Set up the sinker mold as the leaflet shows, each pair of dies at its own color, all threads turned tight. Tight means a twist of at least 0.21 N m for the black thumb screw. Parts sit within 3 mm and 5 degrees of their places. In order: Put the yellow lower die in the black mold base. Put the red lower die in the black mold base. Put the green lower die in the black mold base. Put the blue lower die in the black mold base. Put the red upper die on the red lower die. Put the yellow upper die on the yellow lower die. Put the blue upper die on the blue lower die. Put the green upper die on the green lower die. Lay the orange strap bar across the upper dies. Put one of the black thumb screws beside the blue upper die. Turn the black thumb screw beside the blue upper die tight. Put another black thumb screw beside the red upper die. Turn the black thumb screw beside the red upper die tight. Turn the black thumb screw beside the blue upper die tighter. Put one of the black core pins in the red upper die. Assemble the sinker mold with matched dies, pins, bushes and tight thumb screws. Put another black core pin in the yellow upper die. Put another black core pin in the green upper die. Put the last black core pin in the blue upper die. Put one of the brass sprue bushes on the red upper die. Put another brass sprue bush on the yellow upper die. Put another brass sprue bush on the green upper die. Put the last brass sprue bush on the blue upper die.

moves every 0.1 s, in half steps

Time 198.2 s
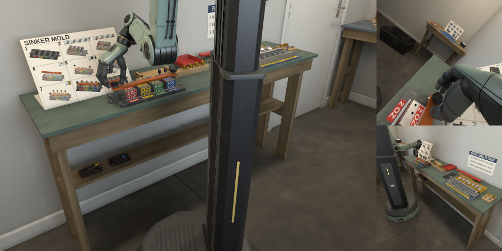C529 R421616554498600499418497442046t518522649i531587650m508586650r487549580e478565499

Rt502504500
R501500502t501503500
hold
hold
Rt500501500i500499500m500498500
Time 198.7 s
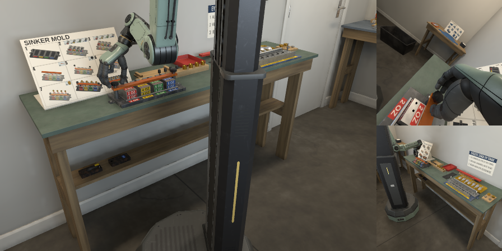C529 R421616555497600499419497442042t519525649i531587650m508586650r487549580e478565499

Rt500504500i500495500m500494500
Rt500508500i500492500m500491499
Rt500510500i500490500m500494499
Rt500510500i500494500m500494500
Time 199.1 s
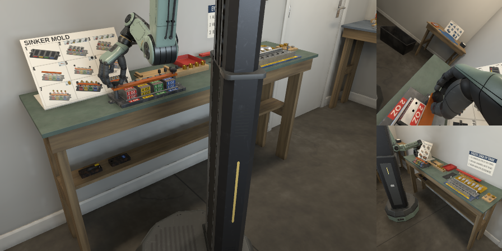C529 R421616555497600499419497442028t519532649i531580650m508579650r487549580e478565499

Rt500504500i500499500m500499500
Rt501508497i499494498m500496498r500500499
Rt502520493i498488496m500490495r500500497
R500502500500502500500t502522492i498487496m499489495r500500496
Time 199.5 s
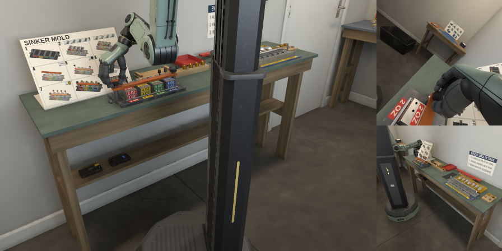C529 R421616555497600499419497442025t519535649i531578650m508578650r487549579e478565499

R500500500500524500500t502522493i498487496m499489496
R502500499500552500500r500500497
R502500499500566500500t503523493i498487496r500500497
R500500500500568500500t503526491i498485495m500488495r500500497
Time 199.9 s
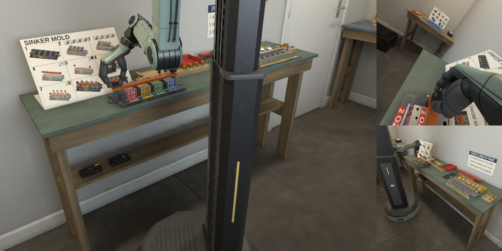C529 R421616555497600499404497471023t519536648i531578650m507577649r487549574e482567490

R500500500502568499500t504529490i498483495m500486495r500501497
R500500500502564499500t504532488i497482494m500485494r500501497
R500498500503542501500r500501497
R501498502503516501500r500501497
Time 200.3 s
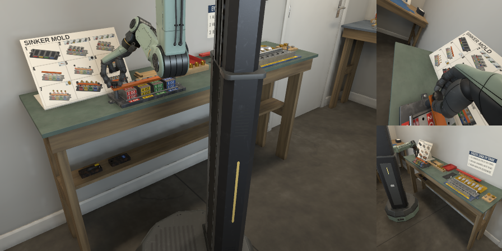C529 R421616555497600500401497515022t519536648i531577650m508577649r487550570e487569476

hold
R501498502500500500500t504531488m499486494r500501498
Rt504530489i498483495r500501499
R501500502500502500500
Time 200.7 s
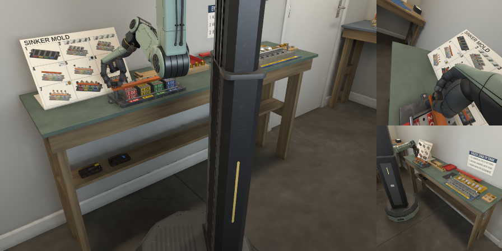C529 R421616555497600500401497517022t519536648i531578650m507577649r487551568e488569476

R501500502500524500500t503529490m500487495
R500500500500550500500
R500500500502558499500t503527490i497484495m500489495
R500500500502556499500
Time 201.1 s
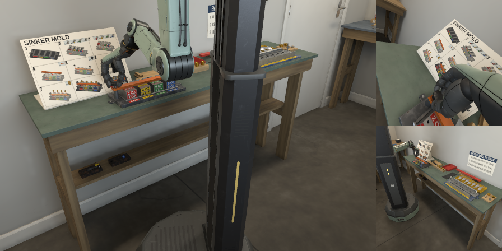C529 R421616555498600501411497546022t520536648i532577650m508576649r487551568e491568469

R500500500500554500500t502526491i497485495
R501500502500552500500
R500500500500548500500m500489496
R500500500502536499500
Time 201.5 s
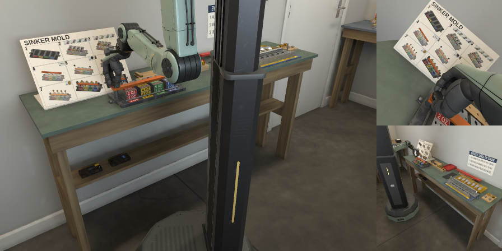C529 R421616555498600502436497577022t520536648i532577650m508576649r487551568e496568464

R501500502502518499500
R501500502500504500500
hold
hold
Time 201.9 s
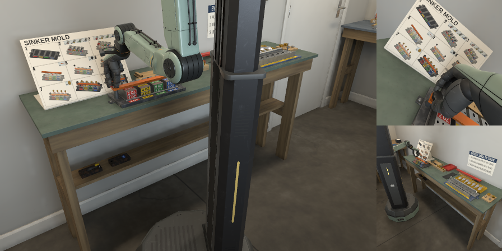C529 R421616555498600502442497582022t520536648i532577650m508576649r487551568e497568464

R501500502500520500500
R500500500500540500500
R501500502500548500500
R501500502500552500500
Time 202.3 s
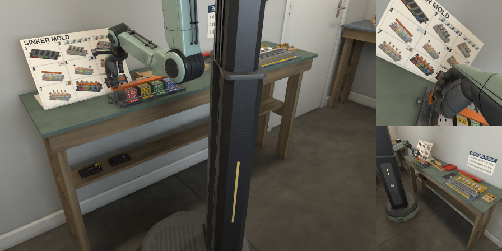C529 R421616554499600503459497591022t520536648i532577650m508576649r487551568e497568465

R501498502500554500500
R501498502499558498500t503525491i497486495m500490495
R501498502499564498500
R502498504500548500500
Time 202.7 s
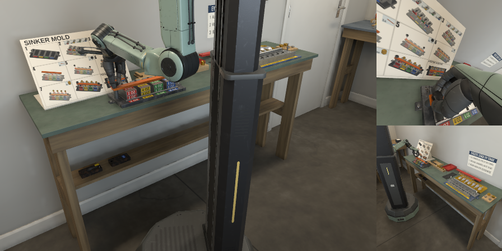C529 R421616554500600503502497600022t520535648i531577650m508576649r487551568e492568472

Rt503528490i497485495m499489496
Rt503531489i497484495m499489496
R503498501t503532488m499488495
R503498501499502498500
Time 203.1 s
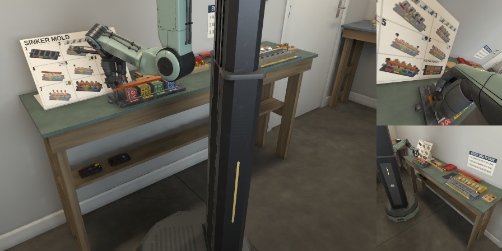C529 R421616555500600503516497599022t520535648i531577650m507575649r487551568e491569473

R503498501499522498500t503530489m500489495
R503498501500548500500
R501498502498564501500
R502498504497568499500
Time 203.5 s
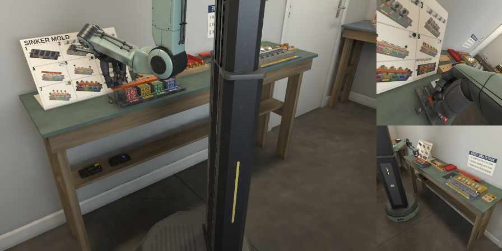C529 R421616555500600503546497589022t520535648i531577650m508575649r487551568e483568478

R502498504499568498500t503529490i498485495m500490496
R503498501499566498500
R503498501497548499500t503528490
R503498503497520499500
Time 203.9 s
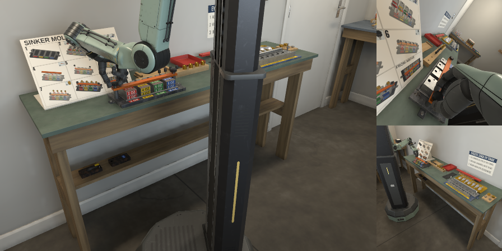C529 R421616555502600503579497562022t519535648i531577650m508576649r487551568e470566486

Rt503527491
R503498501i497486496
Rt503525492i498488496m500492496
Rt501511497i499494498m500496498
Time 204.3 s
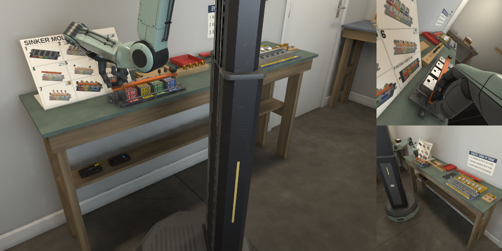C529 R421616555502600502581497558022t519535648i531576650m508576649r487551568e470566487

R503496501t501500500i501500500m500500501
Rt500499500i500501500m500501500
Ri500501500
Rt500501500i500501500m500501500
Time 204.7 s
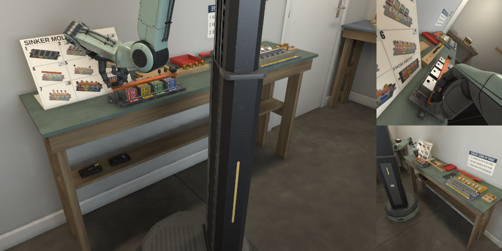C529 R421615555502600502581497558027t518531649i531578650m508577649r487551568e470566487

Rt500500499i500502500m500502500
Rt500496499i500506500m500506500r500499502
Rt501492499i499509500m500509500r500498506
R501500497500472500500t501492500i499509500m500509500r500497508
R501502497500434500500t501495501r500498508
